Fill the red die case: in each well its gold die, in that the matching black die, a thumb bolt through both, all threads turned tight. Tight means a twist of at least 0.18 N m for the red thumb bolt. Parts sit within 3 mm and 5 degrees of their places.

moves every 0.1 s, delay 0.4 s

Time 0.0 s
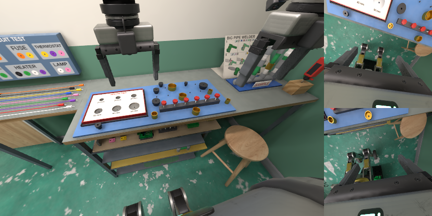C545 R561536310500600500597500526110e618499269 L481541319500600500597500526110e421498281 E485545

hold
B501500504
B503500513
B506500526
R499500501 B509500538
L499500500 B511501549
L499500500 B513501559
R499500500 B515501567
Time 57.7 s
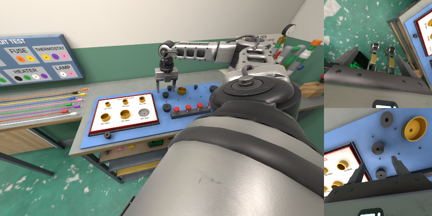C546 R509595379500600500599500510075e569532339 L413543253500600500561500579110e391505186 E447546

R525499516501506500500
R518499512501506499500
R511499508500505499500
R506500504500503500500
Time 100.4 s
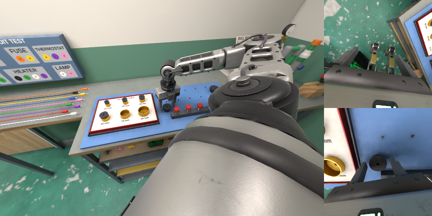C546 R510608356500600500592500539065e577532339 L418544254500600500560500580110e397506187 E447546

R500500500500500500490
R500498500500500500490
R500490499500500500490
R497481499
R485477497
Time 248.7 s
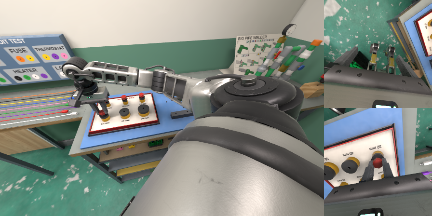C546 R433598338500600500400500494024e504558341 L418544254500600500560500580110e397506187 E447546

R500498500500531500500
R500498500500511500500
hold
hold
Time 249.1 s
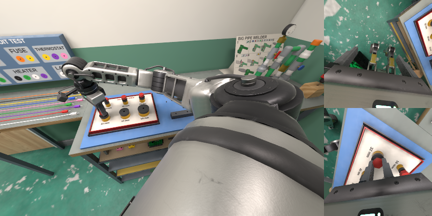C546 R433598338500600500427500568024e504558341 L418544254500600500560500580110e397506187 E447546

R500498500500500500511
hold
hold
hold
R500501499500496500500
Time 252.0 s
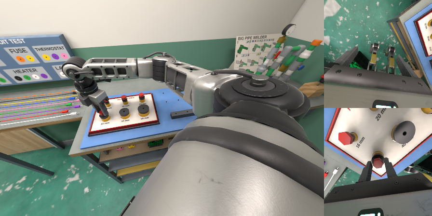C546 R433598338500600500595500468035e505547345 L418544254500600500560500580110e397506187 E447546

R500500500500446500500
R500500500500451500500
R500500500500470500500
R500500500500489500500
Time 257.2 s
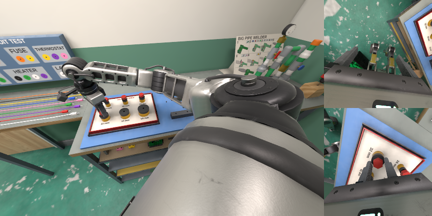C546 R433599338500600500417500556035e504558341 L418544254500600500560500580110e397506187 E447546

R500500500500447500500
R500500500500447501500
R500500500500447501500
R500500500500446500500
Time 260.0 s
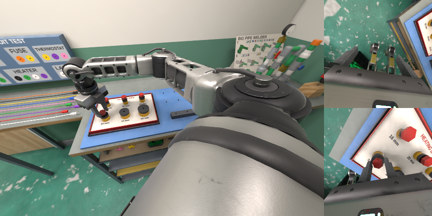C546 R433599338500600500539500592030e505544346 L418544254500600500560500580110e397506187 E447546

R500500500500522500500
R500500500500543500500
R500500500500551500500
R500500500500553500500
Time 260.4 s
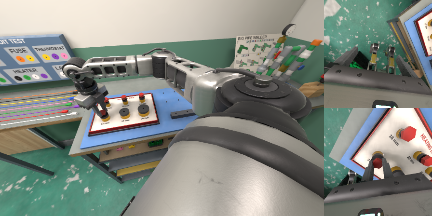C546 R433599338500600500540500592024e505544346 L418544254500600500560500580110e397506187 E447546

R500500500500553500500
R500500500500553500500
R500500500500554500500
R500500500500554500500
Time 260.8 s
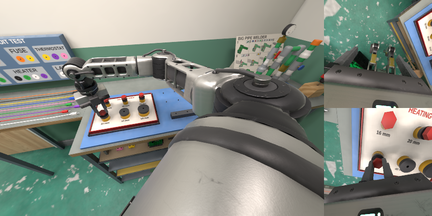C546 R433599338500600500585500552024e505545346 L418544254500600500560500580110e397506187 E447546

R500500500500553500500
R500500500500553500500e499508498
R500500500500553500500
R500500500500553500500
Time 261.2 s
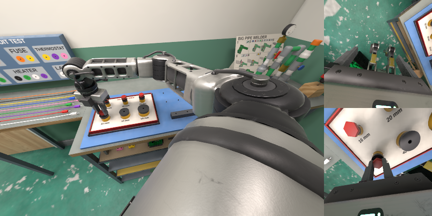C546 R433599338500600500593500464024e505547345 L418544254500600500560500580110e397506187 E447546

R500500500500553500500
R500500500500554500500
R500500500500554500500
R500500500500553500500
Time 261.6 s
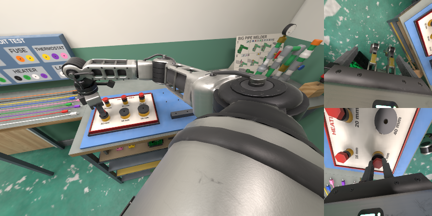C546 R433599338500600500540500408024e505549345 L418544254500600500560500580110e397506187 E447546

R500500500500553500500
R500500500500553500500
R500500500500553500500
R500500500500553500500
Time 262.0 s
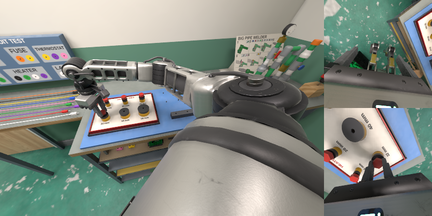C546 R433599338500600500470500405024e504551344 L418544254500600500560500580110e397506187 E447546

R500500500500554500500
R500500500500554500500
R500500500500553500500
R500500500500553500500
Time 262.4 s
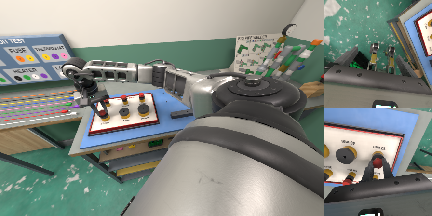C546 R433599338500600500407500464024e504554343 L418544254500600500560500580110e397506187 E447546

R500500500500553500500
R500500500500550500500
R500500500500531500500
R500500500500511500500
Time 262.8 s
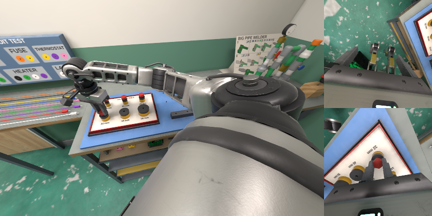C546 R433599338500600500406500533024e504556342 L418544254500600500560500580110e397506187 E447546

hold
hold
R500500500500500500511
hold
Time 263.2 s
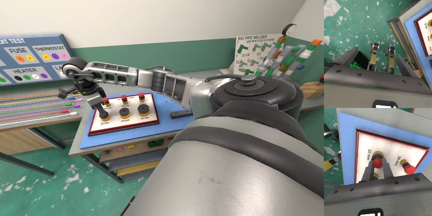C546 R433599338500600500439500580024e504558341 L418544254500600500560500580110e397506187 E447546

hold
hold
R500500500500496500500
R500500500500477500500
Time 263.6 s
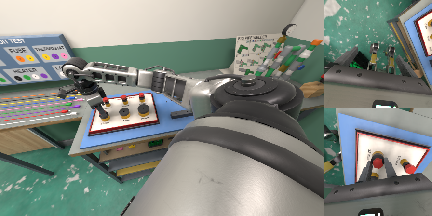C546 R433599338500600500440500580035e504558341 L418544254500600500560500580110e397506187 E447546

R500500500500457500500
R500500500500449500500
R500500500500447500500
R500500500500447500500
R500499500500447500500
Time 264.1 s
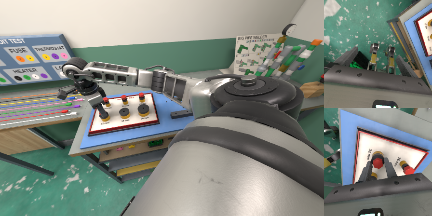C546 R433599338500600500423500563035e504557342 L418544254500600500560500580110e397506187 E447546

R500500500500447500500
R500500500500447500500
R500500500500447500500
R500500500500447500500
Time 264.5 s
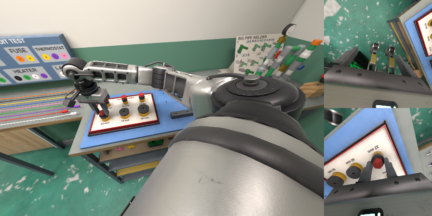C546 R433599338500600500401500489035e504554343 L418544254500600500560500580110e397506187 E447546

R500500500500447500500
R500500500500447500500
R500500500499446500500
R500499500499446500500
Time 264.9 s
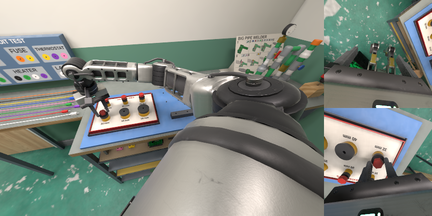C546 R433599338500600500431500427035e504552344 L418544254500600500560500580110e397506187 E447546

R500500501500447500500
R500500500500447500500
R500500500500447500500
R500500500500447500500
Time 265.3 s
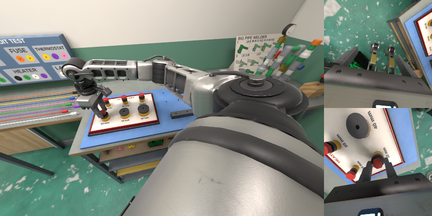C546 R433599338500600500516500401035e504549345 L418544254500600500560500580110e397506187 E447546

R500500500500447500500
R500500500500447500500
R500500500500447500500
R500500500500447500500
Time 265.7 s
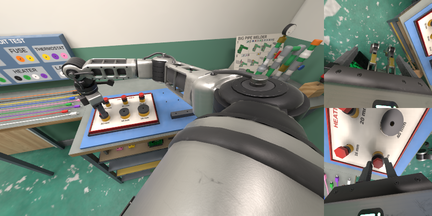C546 R433599338500600500576500435035e505547345 L418544254500600500560500580110e397506187 E447546

R500500500500447500500
R500500500500446500500
R500500500500446500500
R500500500500451499500
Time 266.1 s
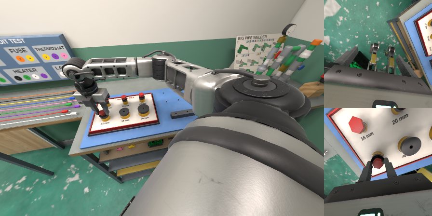C546 R433599338500600500598500519035e505545346 L418544254500600500560500580110e397506187 E447546

R500500500500470499500
R500500500500489500500
hold
hold
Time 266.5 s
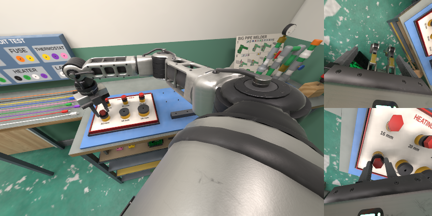C546 R433599338500600500562500578035e505544346 L418544254500600500560500580110e397506187 E447546

R500500500500500500465
hold
hold
hold
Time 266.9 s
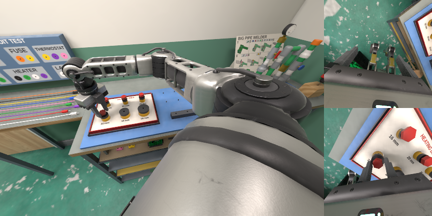C546 R433599338500600500538500592035e505544346 L418544254500600500560500580110e397506187 E447546

R500500500500504500500
R500500500500523500500
R500500500500543500500
R500500500500551500500
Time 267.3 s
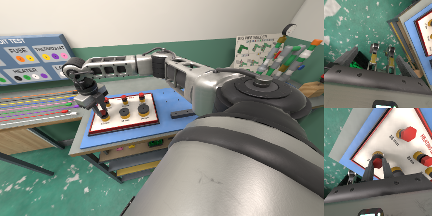C546 R433599338500600500538500592024e505544346 L418544254500600500560500580110e397506187 E447546

R500500500500553500500
R500500500500553500500
R500500500500553500500
R500500500500553500500
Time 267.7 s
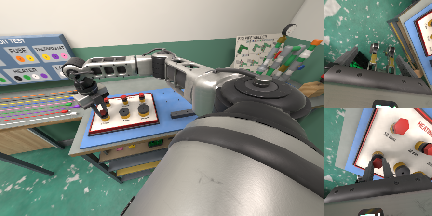C546 R433599338500600500574500568024e505545346 L418544254500600500560500580110e397506187 E447546

R500500500500553500500
R500500500500553500500
R500500500500553500500e500508498
R500500500500554500500
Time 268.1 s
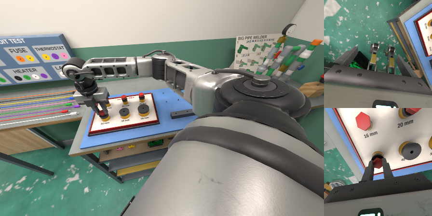C546 R433599338500600500600500494024e505546345 L418544254500600500560500580110e397506187 E447546

R500500500500554500500
R500500500500553500500
R500500500500553500500
R500500500500553500500
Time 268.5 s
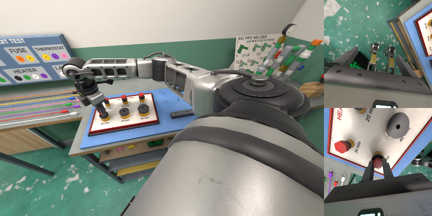C546 R433599338500600500573500431024e505548345 L418544254500600500560500580110e397506187 E447546

R500500500500553500500
R500500500500553500500
R500500500500553500500
R500500500500553500500
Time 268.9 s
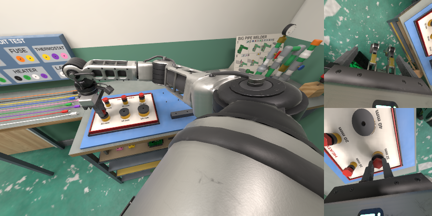C546 R433599338500600500490500400024e505551344 L418544254500600500560500580110e397506187 E447546

R500500500500554500500
R500500500500554500500
R500500500500553500500
R500500500500553500500
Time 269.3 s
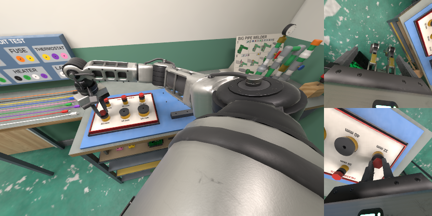C546 R433599338500600500422500438024e504553343 L418544254500600500560500580110e397506187 E447546

R500500500500553500500
R500500500500553500500
R500500500500550500500
R500500500500531500500
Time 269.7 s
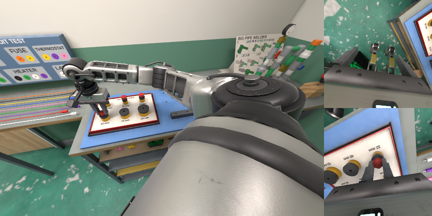C546 R433599338500600500400500504024e504555343 L418544254500600500560500580110e397506187 E447546

R500500500500511500500
hold
hold
R500500500500500500511
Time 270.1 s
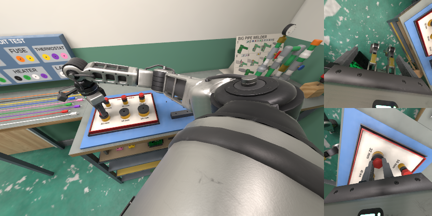C546 R433599338500600500432500573024e504558342 L418544254500600500560500580110e397506187 E447546

hold
hold
hold
R500500500500496500500
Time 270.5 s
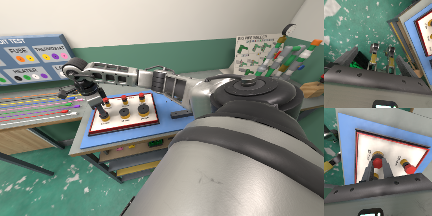C546 R433599338500600500439500580024e504558341 L418544254500600500560500580110e397506187 E447546

R500500500500477500500
R500500500500457500500
R500499500500449500500
R500500500500447500500
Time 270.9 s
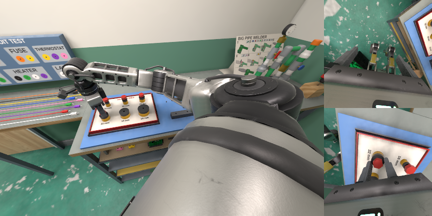C546 R433599338500600500439500580035e504558341 L418544254500600500560500580110e397506187 E447546

R500500500500447500500
R500500500500447500500
R500500500500447500500
R500500500500447500500
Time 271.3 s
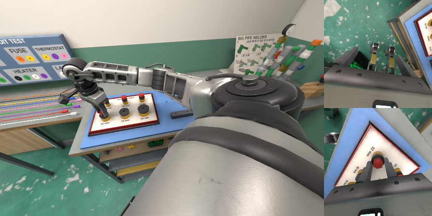C546 R433599338500600500407500538035e504556342 L418544254500600500560500580110e397506187 E447546

R500500500500447500500
R500500500500447500500
R500499501500447500500
R501500501500446500500
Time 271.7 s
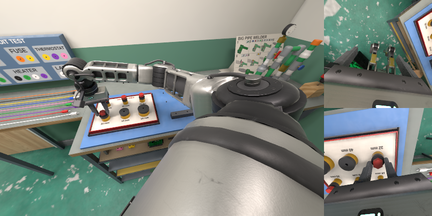C546 R433599338500600500413500450035e504552344 L418544254500600500560500580110e397506187 E447546

R500500500500446500500
R500500499500447500500
R500500500500447500500
R500500500500447500500
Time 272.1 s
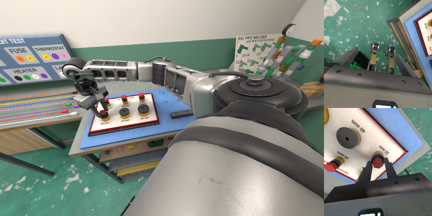C546 R433599338500600500476500403035e505550344 L418544254500600500560500580110e397506187 E447546

R500500500500447500500
R500500500500447500500
R500500500500447500500
R500500500500447500500
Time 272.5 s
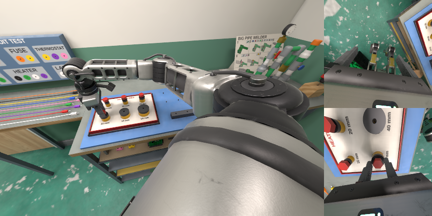C546 R433599338500600500553500415035e505548345 L418544254500600500560500580110e397506187 E447546

R500500500500447499500
R500500500500446499500
R500500500500446500500
R500500500500447500500
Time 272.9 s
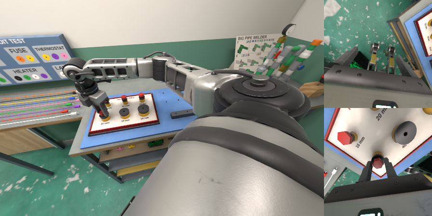C546 R433599338500600500598500479035e505546346 L418544254500600500560500580110e397506187 E447546

R500500500500447500500
R500500500500451500500
R500500500500469500500
hold
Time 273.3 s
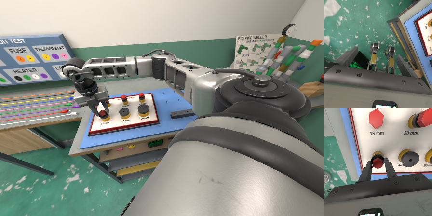C546 R433599338500600500582500557035e505545346 L418544254500600500560500580110e397506187 E447546

hold
hold
R500500500500500500465
hold
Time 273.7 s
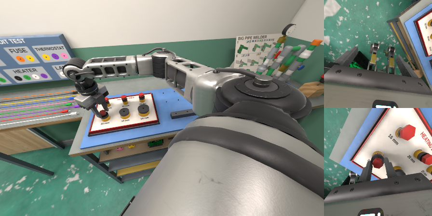C546 R433599338500600500538500592035e505544346 L418544254500600500560500580110e397506187 E447546

hold
hold
R500500500500512500500
R500500500500532500500
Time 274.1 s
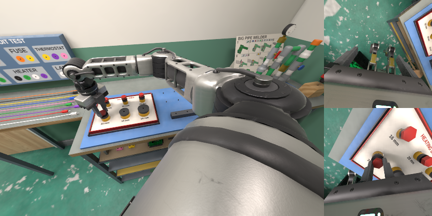C546 R433599338500600500538500592024e505544346 L418544254500600500560500580110e397506187 E447546

R500500500500546500500
R500500500500550500500
R500500500500551500500
R500500500500551500500
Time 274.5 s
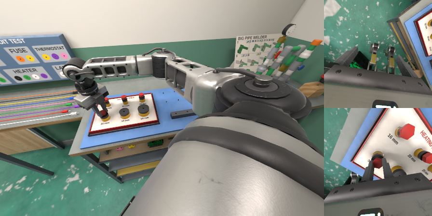C546 R433599338500600500558500582024e505544346 L418544254500600500560500580110e397506187 E447546

R500500500500551500500
R500500500500551500500
R500500500500550500500
R500500500500550500500
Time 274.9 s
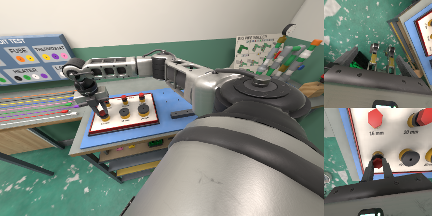C546 R433599338500600500598500519024e505546346 L418544254500600500560500580110e397506187 E447546

R500500500500551500500
R500500500500551500500e501508498
R501500500500551500500
R501500500500551500500
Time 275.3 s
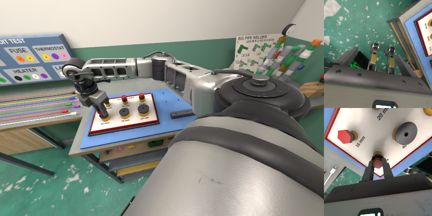C546 R433599338500600500584500446024e504547345 L418544254500600500560500580110e397506187 E447546

R501500500500551500500
R501500500500551500500
R501500500500551500500
R501500500500551500500
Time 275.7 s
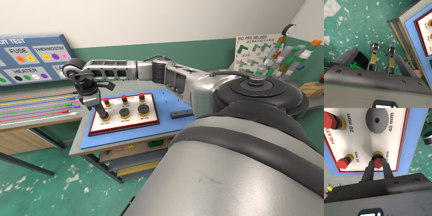C546 R428598337500600500522500402024e500549343 L413543253500600500561500579110e391505186 E447546

R501500500500551500500
R501500500500551500500
R500500500500550500500
R500500500500550500500
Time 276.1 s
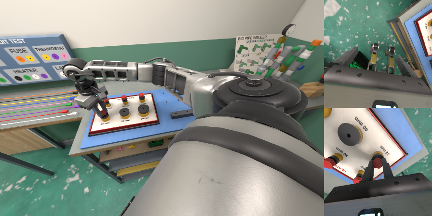C546 R428598337500600500448500415024e500551342 L413543253500600500561500579110e391505186 E447546

R500500500500551500500
R500500500500551500500
R500500500500551500500
R500500500500551500500
